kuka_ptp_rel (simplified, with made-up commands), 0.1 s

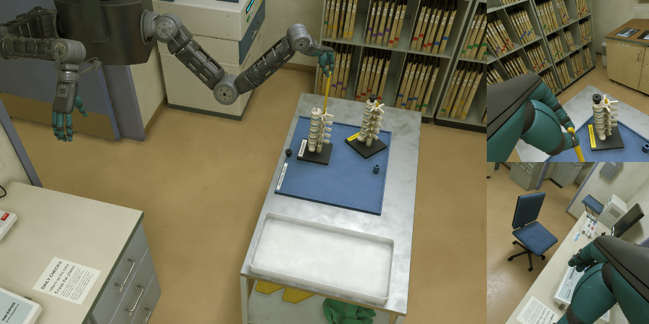R joints 110 6 -86 76 70 -90 76, 591 72 589, 3 2 -100, 99 -12 3, 96, tips 15 -12 123, 21 106 124, 4 106 125, -13 107 122. L joints 23 40 76 96 -38 -98 48, 83 868 455, 18 29 -94, 82 -58 -2, 0, tips 15 -37 125, 16 -56 126, 7 -45 63, -10 -43 55. Torso joints 577. Base. Camera 1668 710 1604, -68 -8 -72, -9 100 -2

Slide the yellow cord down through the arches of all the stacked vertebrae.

R: PTP_REL {A1 0.00, A2 0.04, A3 -0.01, A4 0.05, A5 0.00, A6 -0.01, A7 0.00}
L: PTP_REL {A1 -0.26, A2 -1.09, A3 0.50, A4 0.58, A5 0.06, A6 0.82, A7 0.18}
L: SET_thumb({thumb_x -1.2, thumb_y 0.1, thumb_z -0.9})
